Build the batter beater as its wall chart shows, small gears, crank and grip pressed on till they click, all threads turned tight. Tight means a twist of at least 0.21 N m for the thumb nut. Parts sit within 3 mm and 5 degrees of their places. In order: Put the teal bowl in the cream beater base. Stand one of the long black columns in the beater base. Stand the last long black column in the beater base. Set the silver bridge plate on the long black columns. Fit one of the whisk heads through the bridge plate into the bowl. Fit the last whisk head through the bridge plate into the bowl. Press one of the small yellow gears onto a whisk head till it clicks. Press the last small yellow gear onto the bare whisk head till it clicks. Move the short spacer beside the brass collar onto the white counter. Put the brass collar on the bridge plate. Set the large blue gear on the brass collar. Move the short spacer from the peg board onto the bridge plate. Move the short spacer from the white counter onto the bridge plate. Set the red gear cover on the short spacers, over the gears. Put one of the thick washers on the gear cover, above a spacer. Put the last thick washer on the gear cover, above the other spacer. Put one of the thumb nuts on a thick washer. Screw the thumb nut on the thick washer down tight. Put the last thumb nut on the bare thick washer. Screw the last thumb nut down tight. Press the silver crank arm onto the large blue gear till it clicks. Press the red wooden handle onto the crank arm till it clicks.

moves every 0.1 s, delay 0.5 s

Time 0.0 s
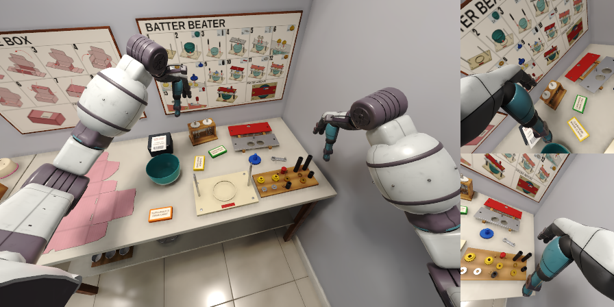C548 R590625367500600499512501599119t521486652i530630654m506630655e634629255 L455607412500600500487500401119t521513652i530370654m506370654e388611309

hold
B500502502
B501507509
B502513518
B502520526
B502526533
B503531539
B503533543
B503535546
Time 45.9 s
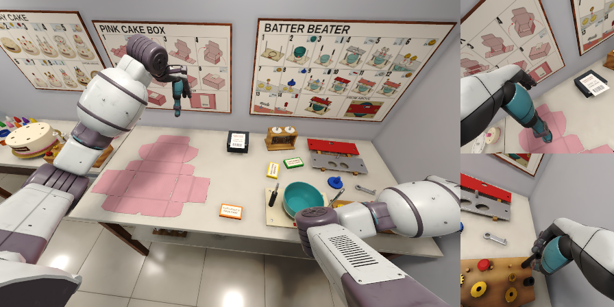C548 R686667330500600500559500580014t522539654i534576655m509573655e567639292 L455607412500600500487500401119t521513652i530370654m506370654e388611309

Rt500509497
Rt500510497
R500494500i499494499e503503495
R500485500m499495498e507507490
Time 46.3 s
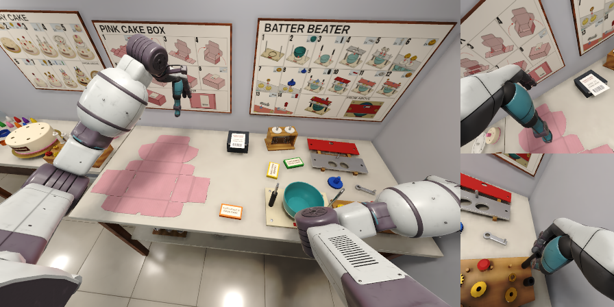C548 R686667330500600500559500580012t522542653i533576655m509572654e567639292 L455607412500600500487500401119t521513652i530370654m506370654e388611309

R498477500500499500500e509506492
R495472500500496500500t500510497e507500499
R488473500500492500500t500511497i499494498
R480477500501487500500t501512496i499493497m500495498
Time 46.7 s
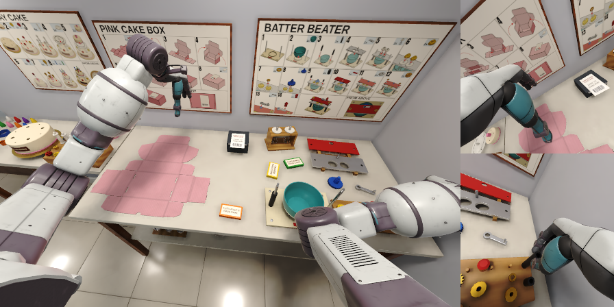C548 R686667330499600500559500580011t522542653i533576654m509572654e568640291 L455607412500600500487500401119t521513652i530370654m506370654e388611309

R474483499500483501500t501513496m500494498
R472485500500481501500i499493498
R472484500500481501500
R472485500500480501500e501500500
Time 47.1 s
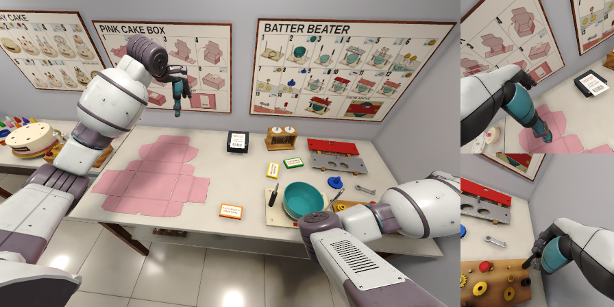C548 R685657330500600500556500583011t522542653i533575655m508572654e570641289 L455607412500600500487500401119t521513652i530370654m506370654e388611309

R471485501500480501500
R471484501500481501500
R476487500500484501500
R485491499500489502500
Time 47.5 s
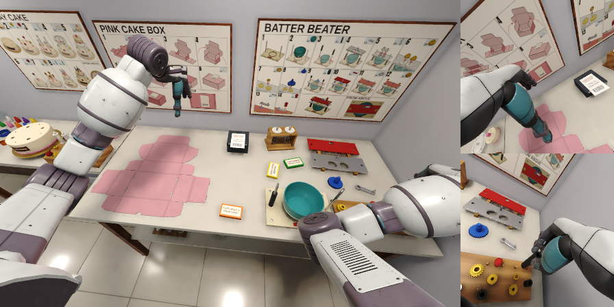C548 R674650330501600500535500594010t522543653i533575654m509572654e570642288 L455607412500600500487500401119t521513652i530370654m506370654e388611309

R494493499500493501500e513508488
R497493500500495500500e534526455
R492497500500494501500e545533435
R489498499500493502500e533521451
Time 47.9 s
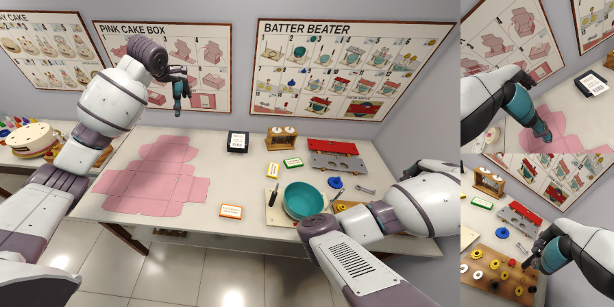C548 R662643330501600500508500600010t522543653i533575655m509572654e570643287 L455607412500600500487500401119t521513652i530370654m506370654e388611309

R488496499501493502500e519509474
R482491501501489501500e526507470
R475488501501484501500e541507456
R472485500501481501500e546501456
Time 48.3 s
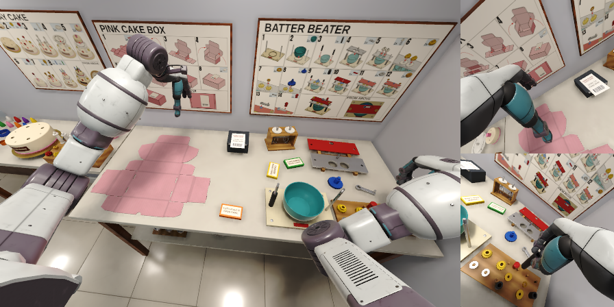C548 R658640330502600499497501600010t522543653i533575655m509572654e581651271 L455608412500600500487500401119t521513652i530370654m506370654e388611309

R472484499501480502500e542495465
R472485499501480502500e537492474
R471485500500481502500e533490480
R471485501500481502500e530488486
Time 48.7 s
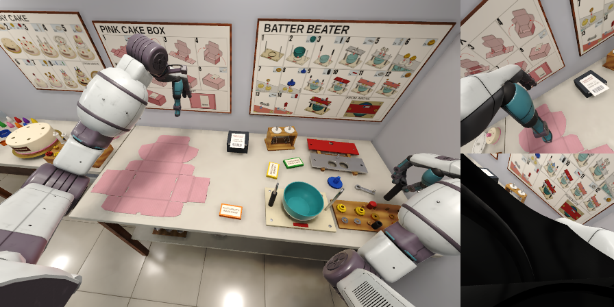C548 R651638330501600499483501599010t522543653i533575655m509572654e594655256 L455608412500600500487500401119t521513652i530370654m506370654e388611309

R471484501501480502500t500512497e528487491
R472484500501480501500e527485493
R472484500500481501500e531482492
R472483501500481501500e534477492
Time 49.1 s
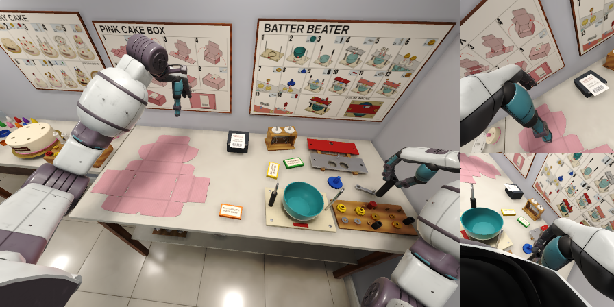C548 R639631330501600499456501590010t522543653i533575655m509572654e609652244 L454607412500600500487500401119t521513652i530370654m506370654e388611309

R471485501500481502500e535475493
R471484501501481502500e534473496
R472485501500481502500e533471498
R476489501500483501500e527473499
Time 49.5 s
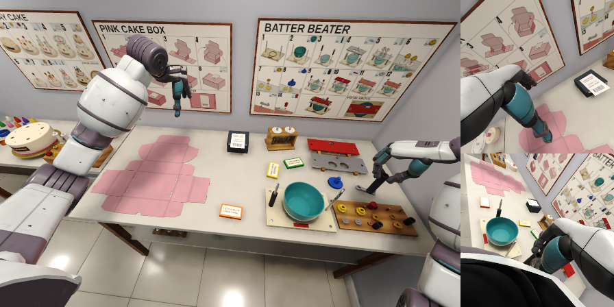C548 R627625330502600499433502574010t522542653i533575655m509572654e622645240 L455607412500600500487500401119t521513652i530370654m506370654e388611309

R481495501500487501500e521478498
R487504500500491502500e517484492
R493512500500495502500e516487486
R498512501e513490486
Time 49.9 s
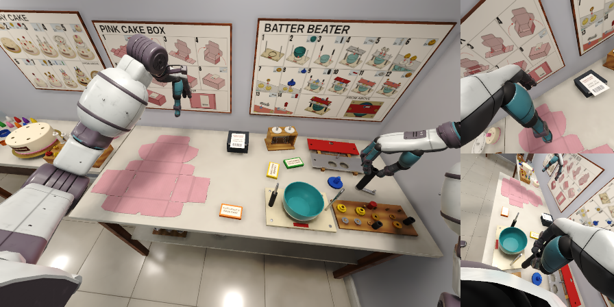C548 R615618330502600499415502552010t522543653i533575655m509572654e637634238 L455607412500600500487500401119t521513652i530370654m506370654e388611309

R500508501e509492489
R500504501e505496493
R500501500
R500501500
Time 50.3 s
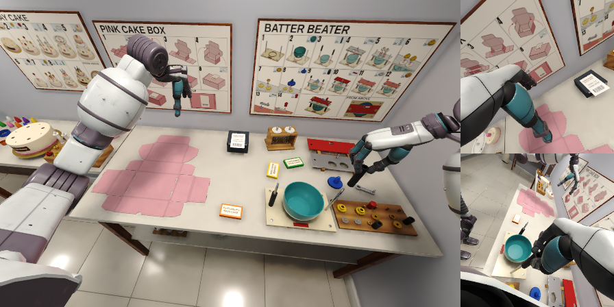C548 R607618331501600499407502537010t522543653i533575655m509572654e645626235 L455608412500600500487500401119t521513652i530370654m506370654e388611309

hold
hold
hold
hold
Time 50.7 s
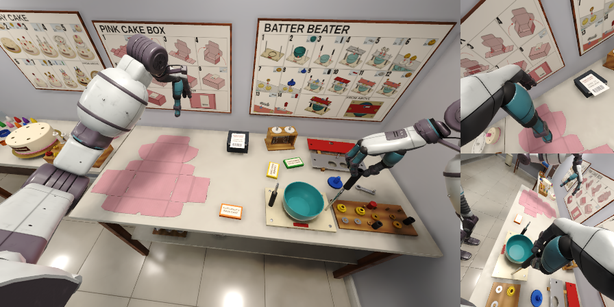C548 R607621331500600499407501536010t522542653i533575655m509572654e647623232 L455607412500600500487500401119t521513652i530370654m506370654e388611309

R500504502500500501500e502498497
R501507503500500502500e505495495
R501509502e507493494
R501509501500500501500t499513496e506494494
R501507501e504496495
